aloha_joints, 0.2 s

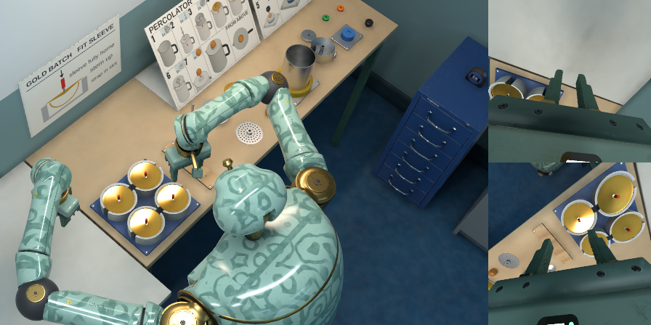R joints 108 36 -79 123 144 -124 151, 406 -122 991, 1 0 -100, 35 94 0, 60. L joints 104 35 -85 89 132 -120 15, 561 190 950, 0 2 -100, 98 18 0, 24. Torso joints 238. Base. Camera -170 637 2559, 26 -48 -84, -76 -64 13
[1.821, 0.618, -1.489, 1.550, 2.297, -2.088, 0.256, 0.22, 1.876, 0.635, -1.375, 2.140, 2.511, -2.158, 2.638, 0.54, 0.238, 0.000, 0.000, 0.000]

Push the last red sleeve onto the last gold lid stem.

done
